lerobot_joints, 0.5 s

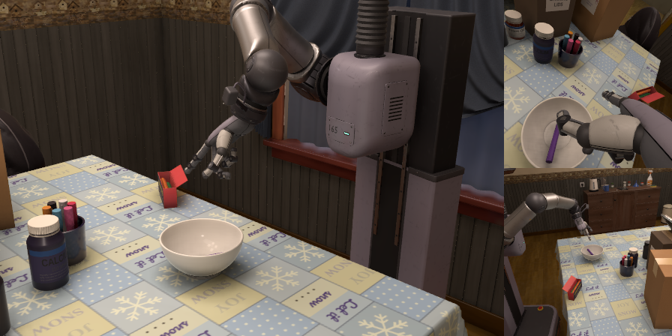R joints 131 -5 60 81 114 79 -25, 500 113 176, 22 35 -91, 25 -92 -30, 28, tips 52 37 93, 23 121 81, 4 34 93, -8 31 49. Torso joints 653. Camera 970 908 534, -52 -78 -34, -83 55 0
{"j1.pos": 130.7, "j2.pos": -4.6, "j3.pos": 59.6, "j4.pos": 80.9, "j5.pos": 113.9, "j6.pos": 79.3, "j7.pos": -25.2, "grip.pos": 34, "thumb_x.pos": 51.8, "thumb_y.pos": 37.2, "thumb_z.pos": 92.7, "index_x.pos": 22.6, "index_y.pos": 121.1, "index_z.pos": 81.1, "middle_x.pos": 4.1, "middle_y.pos": 33.7, "middle_z.pos": 93.3, "ring_x.pos": -7.9, "ring_y.pos": 31.2, "ring_z.pos": 49.3, "t1.pos": 652.6}

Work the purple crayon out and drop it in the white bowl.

{"done": true}
